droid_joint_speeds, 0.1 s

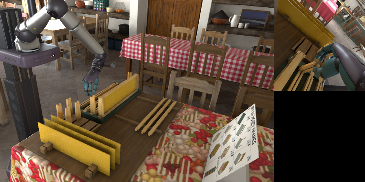R joints 4 62 37 98 106 -78 -21, 494 55 937, -1 -6 -100, 6 -100 6, 25, tips 15 26 124, 23 67 125, 7 67 126, -10 41 61, -22 40 54. Torso joints 824. Base. Camera 1234 -802 1526, -41 79 -45, 88 48 5

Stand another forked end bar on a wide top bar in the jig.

[0.15, -0.23, -0.02, 0.42, -0.40, 0.29, -0.23, 0.74, 0.000, 0.000, 0.000, 0.000, 0.000, 0.000, 0.000, 0.000, 0.000, 0.001, 0.000, 0.016, 0.000, 0.000, 0.000, 0.000, 0.000, 0.000, 0.00]
